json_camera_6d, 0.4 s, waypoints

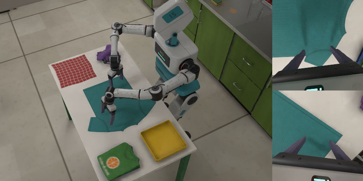R -156 -64 2286, 2 63 78, 62 -62 49, 107. L -211 194 2063, -16 71 69, 55 64 -54, 113. Base. Camera 2557, -1 -64 -77
{"right": {"position": [-0.156, -0.064, 2.286], "rotation": [-0.785, -0.471, 0.402, 0.619, -0.616, 0.487], "gripper": 0.107}, "left": {"position": [-0.211, 0.194, 2.063], "rotation": [0.823, -0.291, 0.488, 0.546, 0.643, -0.537], "gripper": 0.113}, "base": [0.000, 0.000, 0.000]}

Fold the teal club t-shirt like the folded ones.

{"right": {"position": [-0.150, -0.079, 2.290], "rotation": [-0.731, -0.520, 0.442, 0.683, -0.574, 0.453], "gripper": 0.086}, "left": {"position": [-0.153, 0.166, 2.072], "rotation": [0.647, -0.485, 0.588, 0.756, 0.505, -0.416], "gripper": 0.087}, "base": [0.000, 0.000, 0.000]}
